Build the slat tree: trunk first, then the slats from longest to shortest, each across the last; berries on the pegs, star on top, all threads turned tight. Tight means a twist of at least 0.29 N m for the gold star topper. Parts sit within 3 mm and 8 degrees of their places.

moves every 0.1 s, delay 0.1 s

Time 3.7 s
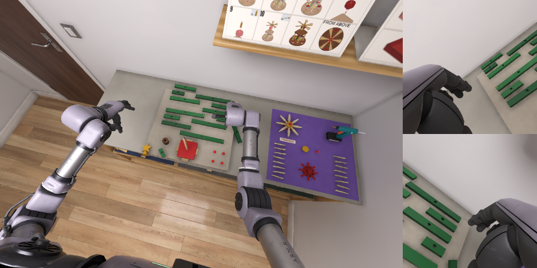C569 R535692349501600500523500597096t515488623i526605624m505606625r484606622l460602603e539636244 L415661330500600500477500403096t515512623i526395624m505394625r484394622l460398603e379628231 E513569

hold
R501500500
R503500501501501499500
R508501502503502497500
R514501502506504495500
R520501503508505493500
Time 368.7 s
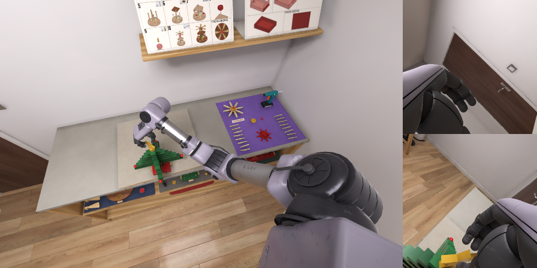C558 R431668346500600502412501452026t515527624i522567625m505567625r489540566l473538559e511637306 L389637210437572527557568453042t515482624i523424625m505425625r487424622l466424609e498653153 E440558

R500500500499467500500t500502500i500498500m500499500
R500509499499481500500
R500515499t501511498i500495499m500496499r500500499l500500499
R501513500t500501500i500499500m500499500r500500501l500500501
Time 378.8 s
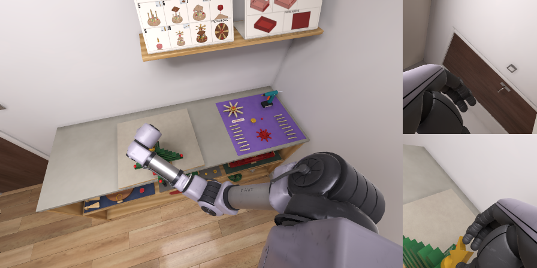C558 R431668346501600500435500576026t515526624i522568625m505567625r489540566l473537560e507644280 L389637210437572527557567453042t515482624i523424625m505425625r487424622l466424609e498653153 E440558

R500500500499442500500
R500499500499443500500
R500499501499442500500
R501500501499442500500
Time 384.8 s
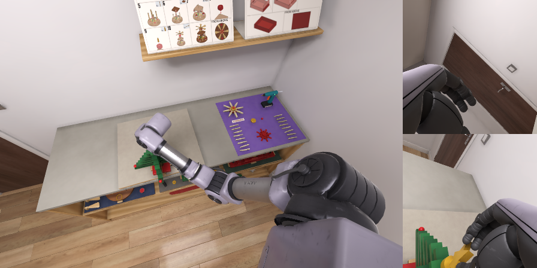C558 R431668346500600501406500534026t514527625i522567625m505567625r489540566l473538559e512644287 L389637210437572527557567453042t515482624i523424625m505425625r487424622l466424609e498653153 E440558

R500500501499441500500
R500499501499442500500
R501499501499445500500
R500499500498455500500
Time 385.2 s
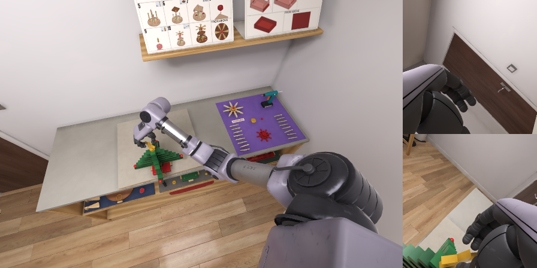C558 R431668346500600502412501452026t514527625i522567625m505567625r489540566l473538559e511636306 L389637210437572527557568453042t515482624i523424625m505425625r487424622l466424609e498653153 E440558

R500501500498466500500t501503499m500499500
R501509500499481499500t501504499i500497500m500496500
R501516499t500503500
R500512499i500497500
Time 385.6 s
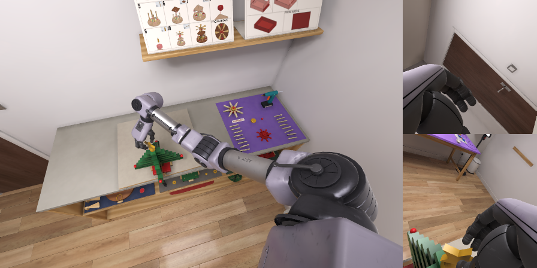C558 R431671346500600500440500420021t515529624i522566625m505565625r489540566l473538559e501625312 L389637210436572527557568453042t515482624i523424625m505425625r487424622l466424609e499653153 E440558

R500505500t500503499i500499500
Rt501512497i500496499m500495498r500500498l500500498
Rt500501500i500499500m500498500r500499500l500499500
Rt500496501i500498501m500497501r500500501l500500501
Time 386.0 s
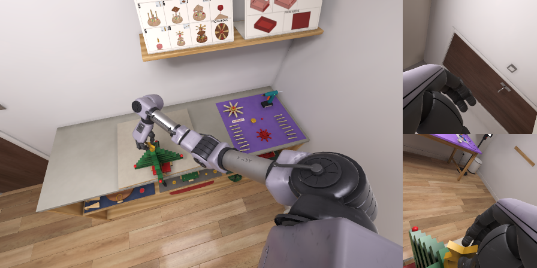C558 R431673346500600500439500421012t515535623i522562624m505561624r489540565l473538558e501625312 L389637210437572527557568453042t515482624i523424625m505425625r487424622l466424609e498653153 E440558

Ri500498501m500497501r500500501l500500501
Ri500496500m500496500
Ri499495500m500495500
Ri500495500m500495500
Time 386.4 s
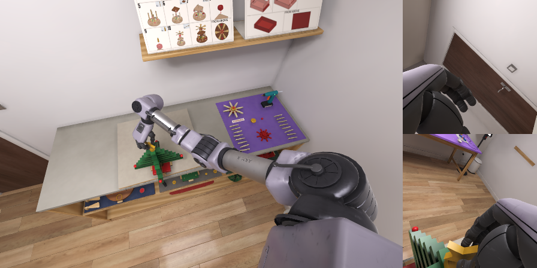C558 R431673346500600500439500421014t515530624i522559625m505558625r489540566l473538560e501625312 L389637210437572527557568453042t515482624i523424625m505425625r487424622l466424609e498653153 E440558

Ri500495500m500501500
Ri499494500
Rt500503500i500498500m500497499
Rt501513497i500494497m500491497r500500498l500500499
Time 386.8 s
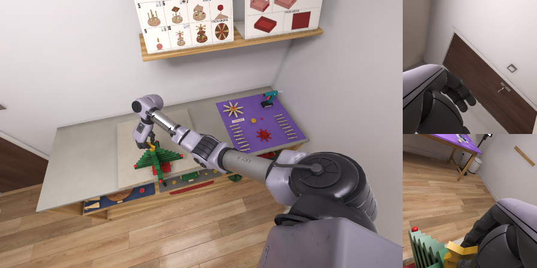C558 R431673346500600500439500421012t515530624i521555626m505558626r489540566l473538560e501625312 L389637210437572527557567453042t515482624i523424625m505425625r487424622l466424609e498653153 E440558

Rt503526490i499487493m500485493r500500497l500500497
Rt505537481i498481490m500480489r500500497
Rt505537480i498481490m500480488r500500497l500500497
Rt506537480i498479490m500479488r500500497
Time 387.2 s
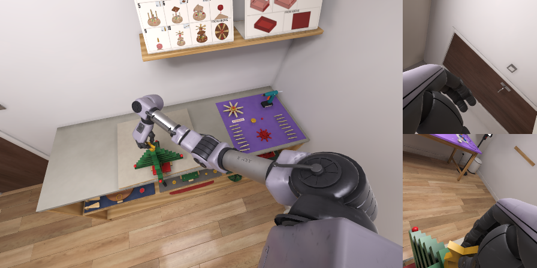C558 R431673346500600500439500421004t515535623i521553625m505555625r489540563l473538557e501625312 L389637210437572527557567453042t515482624i523424625m505425625r487424622l466424609e498653153 E440558

Rr500500497l500500498
Rr500500497l500500498
Rm500479487r500501497l500501498
hold
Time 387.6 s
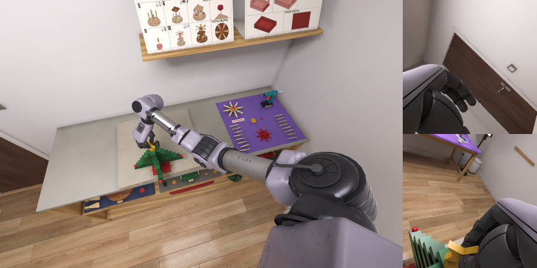C558 R431673346500600500439500420004t515535623i521553625m505554625r489540559l473538554e501625312 L389637210437572527557567453042t515482624i523424625m505425625r487424622l466424609e498653153 E440558

Rt506537480r500501498l500501498
R500499501500513500500
R500500501501535500500
R501500500501551500500r500501499l500501499
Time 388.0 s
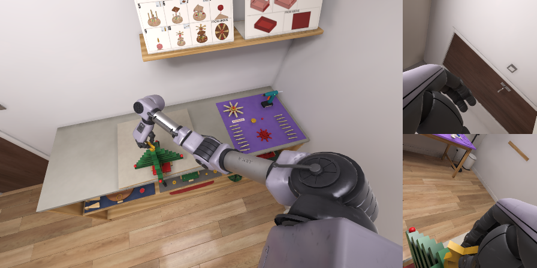C558 R431673346500600500429500429004t515535623i521553625m505554625r488541557l473539552e502627312 L389637210437572527557568453042t515482624i523424625m505425625r487424622l466424609e499653153 E440558

R501500499500556500500
R500500500500559501500
R500500499500558501500
R500500499501558500500
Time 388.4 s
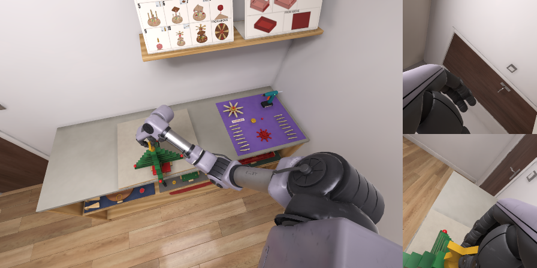C558 R431673346500600500400500504004t515535623i521553625m505554625r488542556l472540551e514641300 L389637210437572527557567453042t515482624i523424625m505425625r487424622l466424609e498653153 E440558

R500500499501557500500
R500500499501559500500
R500500499500558499500
R499500499500557499500
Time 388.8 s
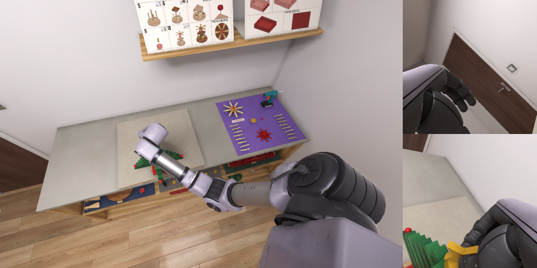C558 R431673346499600500435500576004t515535623i521553625m505554625r488542556l472540551e511645281 L389637210436572527557567453042t515482624i523424625m505425625r487424622l466424609e499653153 E440558

R499500499501558499500
R499500498501558499500
R499500498500558499500
R499500498500552499500
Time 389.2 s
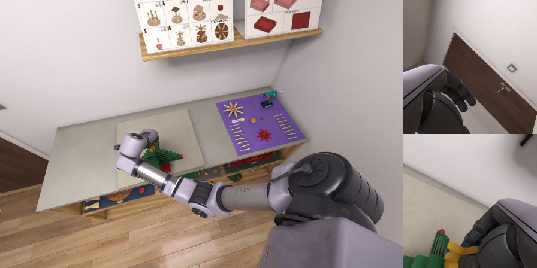C558 R431673346499600500513500599004t515535623i521553625m505554625r488542556l472540551e498638276 L389637210436572527557568453042t515482624i523424625m505425625r487424622l466424609e499653153 E440558

R499500499500541499500
R500499498499526499500t503520492i499489495m500488494
R500499498499512499500t500499500i500499500m500499500
Ri500501500m500501500
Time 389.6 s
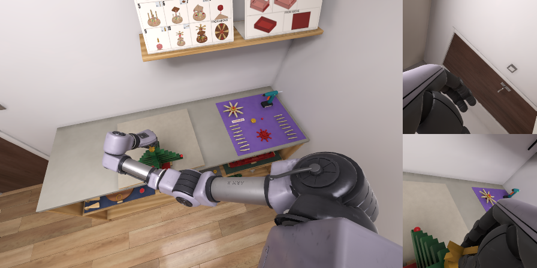C558 R431673346499600501560500580005t515534624i521553625m505555625r488542556l472540551e487627283 L389637210436572527557568453042t515482624i523424625m505425625r487424622l466424609e499653153 E440558

hold
Rt500500499i500501499m500500499
Rm500500499
Rt500496500i500504500m500504499
Rt500496501i501508500m500506499r500499505l500499504
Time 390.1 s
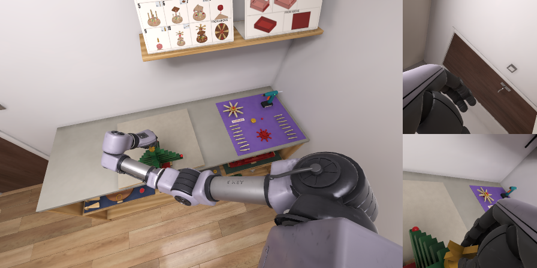C558 R431673346500600500561500579010t515533623i521557625m505558626r488542556l472540551e486626283 L389637210437572527557568453042t515482624i523424625m505425625r487424622l466424609e498653153 E440558

R499495500t500496501i501509499m500507499r500498506
R500487500t500495501i501508500m500507500r500498506l500499505
R500486500500487500500i500504500m500504500r500499505l500499504
R500493500500465500500t500499500r500500504l500499504
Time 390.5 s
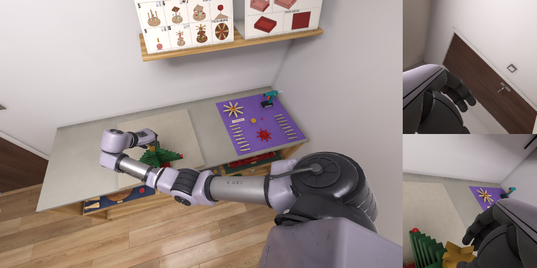C558 R431669346500600500559500581026t515527624i522567625m505567625r489540563l473538556e485625283 L389637210437572527557568453042t515482624i523424625m505425625r487424622l466424609e498653153 E440558

R501500499500450500500
R501500500500445500500
R501500500500443500500
R501500501501443500500
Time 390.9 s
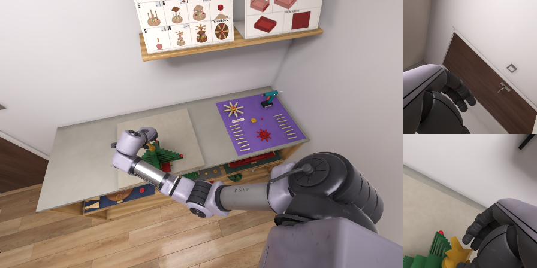C558 R431668346500600499492501600026t515526624i522567625m505568625r489540566l473538559e497637277 L389637210437572527557567453042t515482624i523424625m505425625r487424622l466424609e498653153 E440558

R501500501501442500500
R500500500500443501500
R500500500500441501500
R500500500500442500500
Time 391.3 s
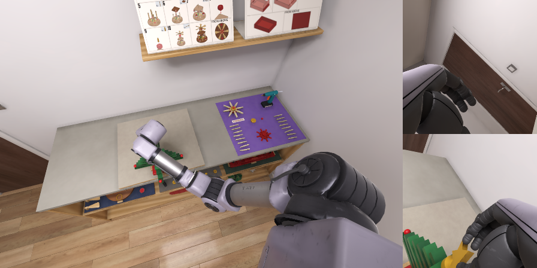C558 R431669346500600501421500561026t515526624i522567625m505568625r489540566l473538559e509644281 L389637210437572527557567453042t515482624i523424625m505425625r487424622l466424609e498653153 E440558

R500499500499442500500
R500500501498443500500
R500500501499443500500
R500499501499444500500
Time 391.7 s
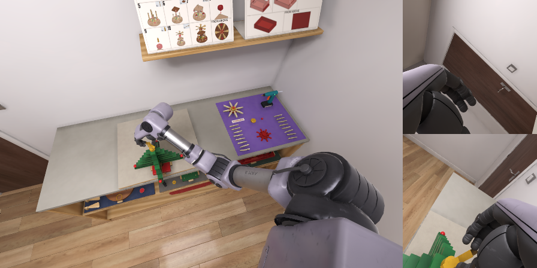C558 R431669346500600501402501481026t515526624i522567625m505568625r489540566l473538559e514641300 L389637210437572527557568453042t515482624i523424625m505425625r487424622l466424609e498653153 E440558

R500499500499449500500
R500499501498459500500
R501504500499473499500t500503500i500498500m500498500
R501513500499488499500t500504500i500497500m500496500
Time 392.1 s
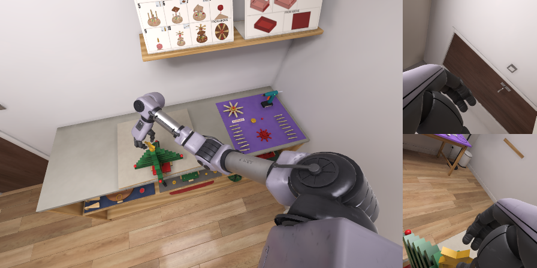C558 R431669346499600500435500424026t515527624i522567625m505568625r489540566l473538559e504628312 L389637210436572527557568453042t515482624i523424625m505425625r487424622l466424609e499653153 E440558

R501516499i500497500
R500509500500500500500t501504499i500499500m500499500
Rt502514496i500494499m500495498r500500498l500500498
Rt500500501i500499501m500499501r500500501l500500501
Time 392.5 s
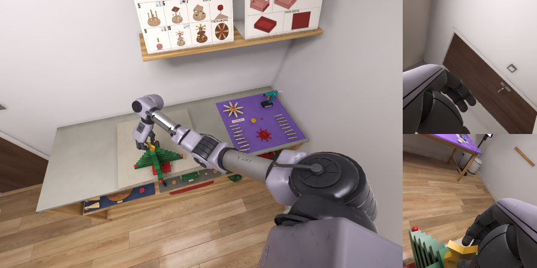C558 R431673346500600500440500420017t515532623i522564625m505564625r489540566l473538559e501625312 L389637210437572527557568453042t515482624i523424625m505425625r487424622l466424609e499653153 E440558

Rt500505499i500498499m500497499r500500499l500500499
Rt502518493i499492497m500492497r500500498l500500498
Rt505535483i499482493m500482492r500500497
Rt505534481i499483493m500482491r500500497l500500498
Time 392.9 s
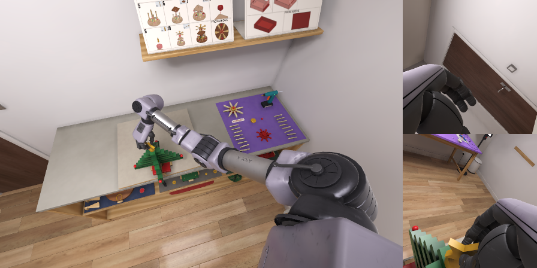C558 R431673346500600500439500420006t515538622i521558623m505560623r489540564l473538557e501625312 L389637210437572527557567453042t515482624i523424625m505425625r487424622l466424609e498653153 E440558

Rr500500497l500500498
Rt506534481m500483491r500500497l500500498
Rr500500497l500500498
Rr500501497l500501498
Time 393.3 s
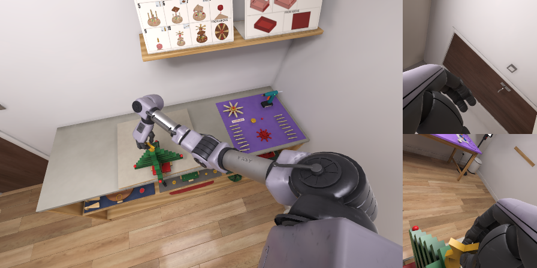C558 R431673346500600500439500420004t515539622i521557623m505559624r489540560l473538555e501625312 L389637210437572527557568453042t515482624i523424625m505425625r487424622l466424609e498653153 E440558

hold
R500500499500513500500i499484494r500501498l500501498
R500500500500535500500
R500500499500551500500
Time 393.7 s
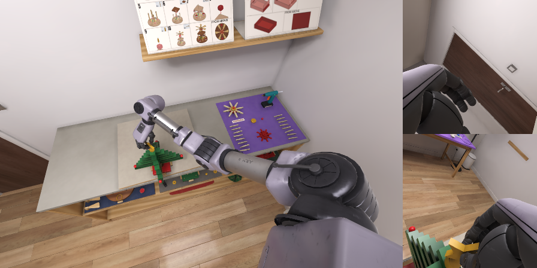C558 R431673346500600500429500430004t515539622i521557624m505559624r488541557l473539552e503627312 L389637210437572527557568453042t515482624i523424625m505425625r487424622l466424609e499653153 E440558

R500500499500556500500i499484493m500482491r500502499l500501499
R499500499500558501500
R499500499500559501500
R499500499501553501500
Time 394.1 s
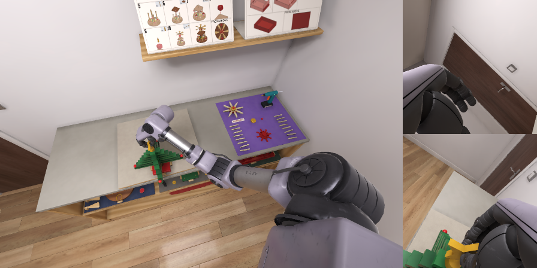C558 R431673346500600500400500502004t514539622i521557624m505558624r488543556l472540551e514641300 L389637210437572527557567453042t515482624i523424625m505425625r487424622l466424609e498653153 E440558

R499500499501541500500
R500500500501531500500
R499500500500525499500
R499500499500522499500
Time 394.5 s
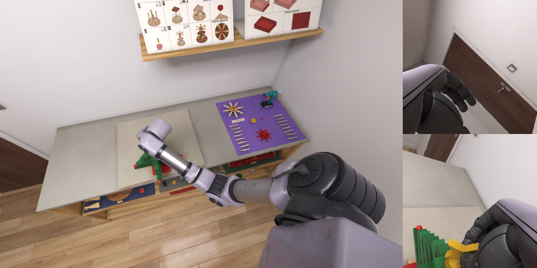C558 R431673346499600500417499555004t514539622i521557624m505559624r488543556l472540551e513645285 L389637210437572527557567453042t515482624i523424625m505425625r487424622l466424609e498653153 E440558

R499499500501521499500
R500500500501521500500
R499499500500521500500
R499499500500521499500
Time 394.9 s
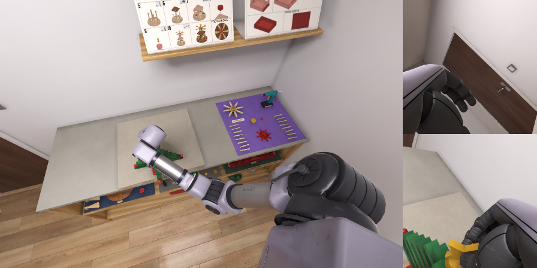C558 R431673346499600500437499578004t514539622i521557624m505559624r488543556l472540551e509645279 L389637210437572527557567453042t515482624i523424625m505425625r487424622l466424609e498653153 E440558

R499499500500520499500
R499499500500520500500
R499499500500521500500
R499499499500520499500
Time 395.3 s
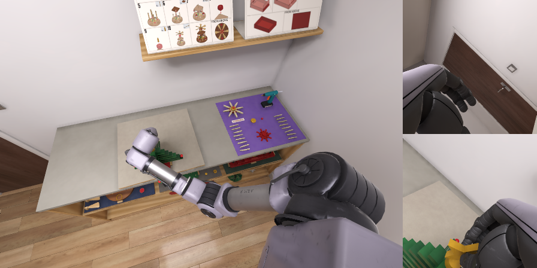C558 R431673346499600500463500593004t514539622i521557624m505559624r488543556l472540551e505643276 L389637210437572527557567453042t515482624i523424625m505425625r487424622l466424609e498653153 E440558

R499499500500520499500
R499499500500521500500
R499499500500520500500
R500499500500520500500
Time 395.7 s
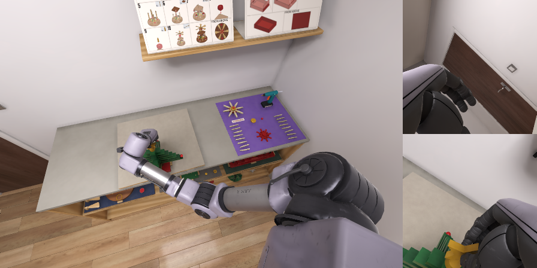C558 R431673346499600500491500600004t514539622i521557624m505559624r488543556l472540551e500640276 L389637210437572527557568453042t515482624i523424625m505425625r487424622l466424609e499653153 E440558

R500499500500521500500
R500499500500521500500
R499499500500520499500t508533481m500481489
R499499500500520499500
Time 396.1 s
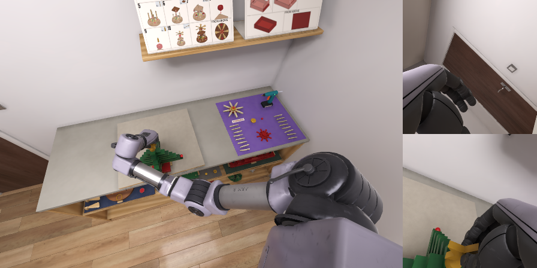C558 R431673346499600501521500598004t514539622i521556624m505559624r488543556l472540551e495636277 L389637210437572527557568453042t515482624i523424625m505425625r487424622l466424609e499653153 E440558

R500499500500520500500
R500499499500521501500
R500499500499521500500
R499499500499517500500
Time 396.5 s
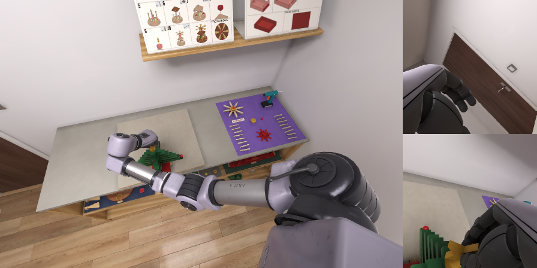C558 R431673346500600501548499588004t514539622i521556624m505559624r488543556l472540551e490630280 L389637210437572527557568453042t515482624i523424625m505425625r487424622l466424609e499653153 E440558

R500499500500511500500
R500499500500500500500t505518493i499492497m500489495
R500499500499485500500t501500500i500501500m500499500
R500499500500480500500m500501500
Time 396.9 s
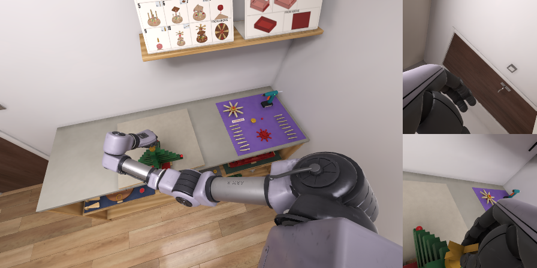C558 R431673346500600500555500583005t514538623i521557624m505559624r488543556l472540551e486627283 L389637210437572527557568453042t515482624i523424625m505425625r487424622l466424609e499653153 E440558

Rt500500499
R499500499500497500500t499500500i500500499m500501500
Rt499499500m500501500
Rt500495500i500504500m500505500
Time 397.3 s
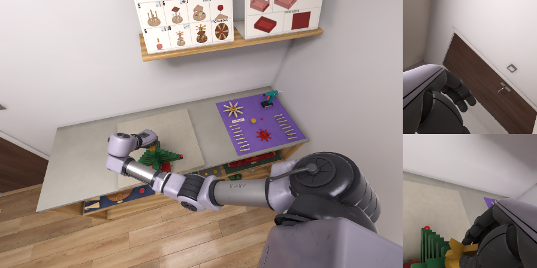C558 R431673346500600500542500591009t514536623i522560624m505561625r488543556l472540551e490631280 L389637210437572527557568453042t515482624i523424625m505425625r487424622l466424609e498653153 E440558

R500500500t501493501i501506501r500498504l500499504
Ri501507501r500499505l501498505
Rt501496501i500503501m500501501r500499505l501498506
R500496500t500496501i500502501m500502501r500499505l500499504
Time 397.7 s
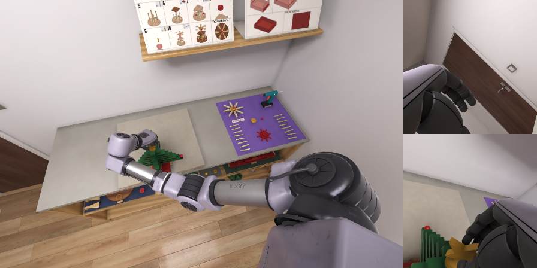C558 R431673346500600500542500591021t515530624i522566625m505565625r488542560l473538556e490631280 L389637210437572527557567453042t515482624i523424625m505425625r487424622l466424609e498653153 E440558

R500487500r500499505
R500485500500488500500r500499504l500500501
R500492500500465500500r500499502l500500501
R501500499500449500500
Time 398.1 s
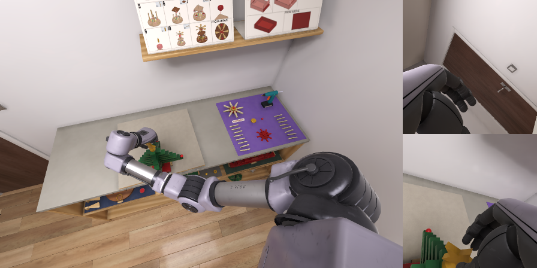C558 R431669346500600500529500596026t515526625i522567626m505567625r489541566l473538559e491632279 L389637210436572527557568453042t515482624i523424625m505425625r487424622l466424609e499653153 E440558

R501501500500444500500
R500499501500443500500
R501499501501442500500
R501500500500443501500
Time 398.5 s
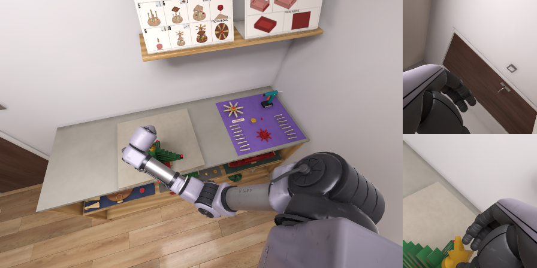C558 R431669346501600500451501587026t515526625i522567626m505567625r489540566l473538559e503642277 L389637210437572527557567453042t515482624i523424625m505425625r487424622l466424609e498653153 E440558

R500500500500442501500
R500499501500443500500
R500499501499442500500
R500500501499443500500
